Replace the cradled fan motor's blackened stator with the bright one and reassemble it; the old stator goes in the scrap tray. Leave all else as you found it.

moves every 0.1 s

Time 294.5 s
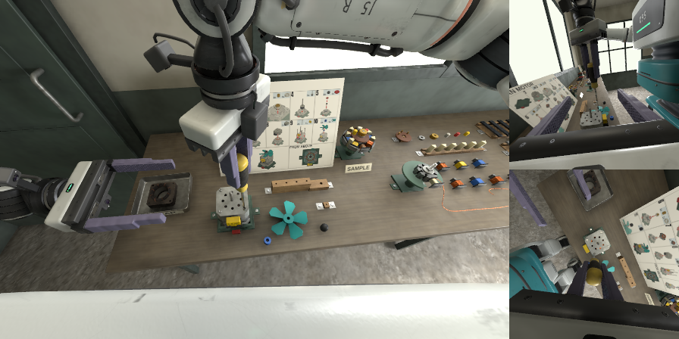C554 R489576301500600500550500587029e563518305 L453581298599506512512500401112e359539231 E499554

hold
hold
hold
R501505500499499500500
R501510501499503500500
R501508502500523500500
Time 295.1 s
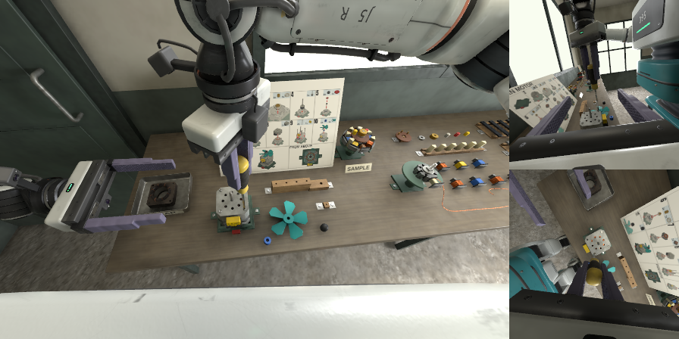C554 R489578301500600500549500587029e564519305 L453581297599506511512500401112e359539231 E499554

R500505501500544500500
R500505501500554500500e502490497
R501505501500556500500
R501505501500556500500
R501505501500556500500
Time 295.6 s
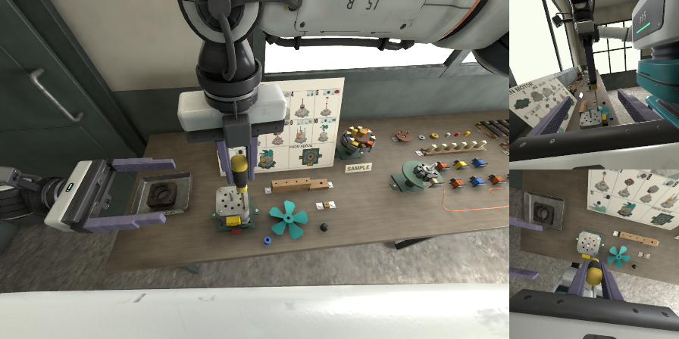C554 R489578302500600500600500508029e564514304 L453581298599506511511500401112e359539231 E499554

R501505501500556499500 L500500500
R500505500500556499500e500488496
R500504500500555500500e501486495
R500504500500555501500
R500504500500556501500
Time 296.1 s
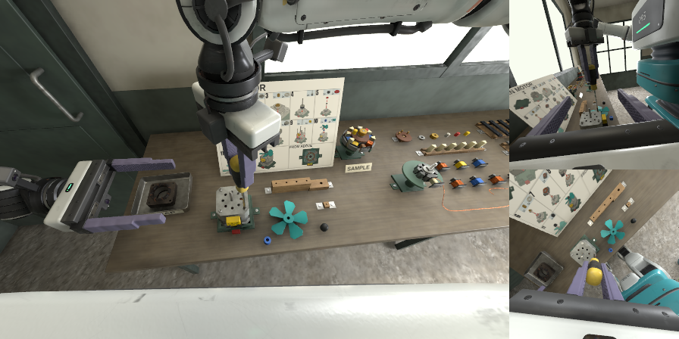C554 R490578302501600500565499424029e564507302 L453581297599506511511500401112e359539231 E499554

R500504500500556500500
R500504499500556500500
R500504499501556500500e500485493
R500504499501556500500e499484492
R500504500500556500500e498484492
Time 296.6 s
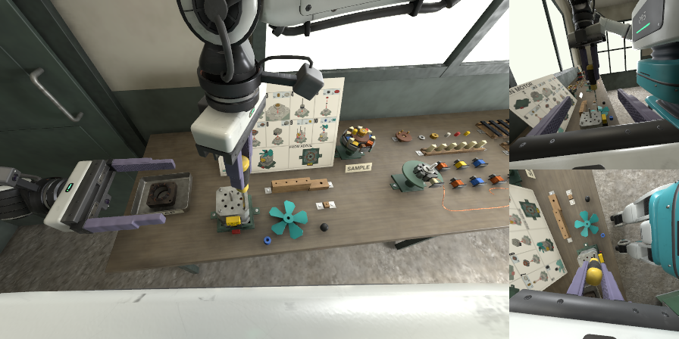C554 R490578302500600499466500406029e564500298 L453581297599506511511500401112e359539231 E499554

R500504500500556500500
R499504500500556500500
R499504500500555500500
R499504500500556500500
R499504500501556500500
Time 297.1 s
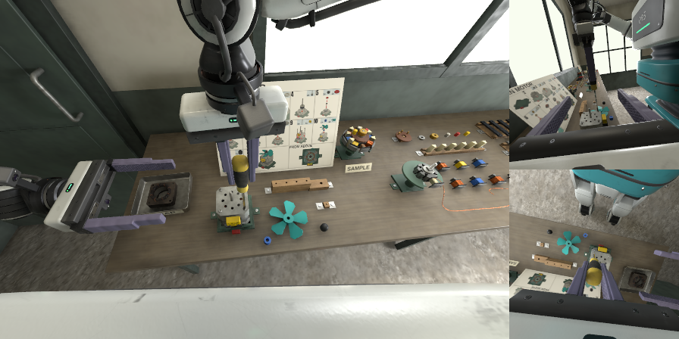C554 R490578302500600499400500494029e562492294 L453581297599506511511500401112e359539231 E499554

R499504499501555500500e491481486
R500504500500556500500e490480485
R500504500500552500500
R500504500500533500500
hold
